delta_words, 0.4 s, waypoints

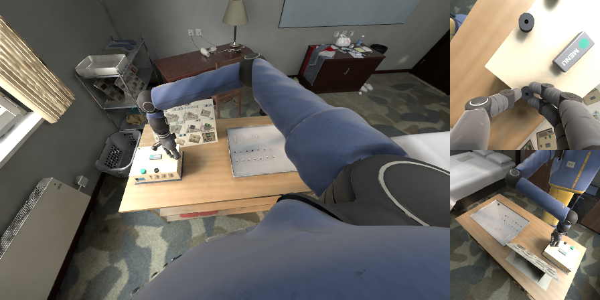R -297 723 503, 0 100 0, -70 0 71, 12, tips 0 -18 176, 15 17 178, -15 16 178. Base. Head -26 53. Camera 1644, 0 80 60, 100 0 0

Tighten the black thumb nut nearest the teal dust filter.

R left 1 up 1 near 1 cw 3 open 1t500498500i500502500m500502500 B500500500
